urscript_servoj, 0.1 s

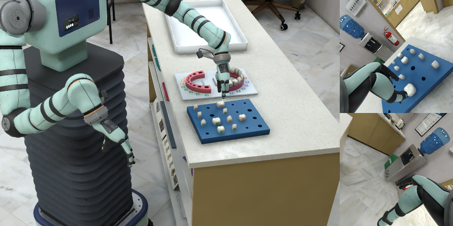R joints 20 23 1 116 57 -115 52, 476 -277 206, -1 0 -100, 100 0 -1, 81, tips 13 -10 103, 18 89 104, 3 90 105. L joints 15 57 -24 94 88 -57 -12, 449 333 85, 0 0 -100, -76 65 0, 19, tips 13 -17 105, 12 -61 106, 5 -37 62. Torso joints 320. Base. Camera 1154 -958 999, -49 66 -57, 81 59 0
servoj([0.3470, 0.3994, 0.0178, 2.0212, 0.9961, -2.0121, 0.9078]) # right
rq_move(0) # right
set_thumb([0.013, -0.010, 0.103]) # right
set_index([0.018, 0.089, 0.104]) # right
set_middle([0.003, 0.090, 0.105]) # right
servoj([0.2613, 0.9945, -0.4221, 1.6357, 1.5393, -0.9932, -0.2060]) # left
rq_move(194) # left
set_thumb([0.013, -0.017, 0.105]) # left
set_index([0.012, -0.061, 0.106]) # left
set_middle([0.005, -0.037, 0.062]) # left
set_torso([0.320])
set_base([0.000, 0.000, 0.0000])

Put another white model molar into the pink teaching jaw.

servoj([0.2602, 0.9866, -0.4228, 1.6220, 1.5461, -0.9873, -0.2325]) # left
set_thumb([0.013, -0.016, 0.105]) # left
set_base([0.000, 0.000, -0.0002])
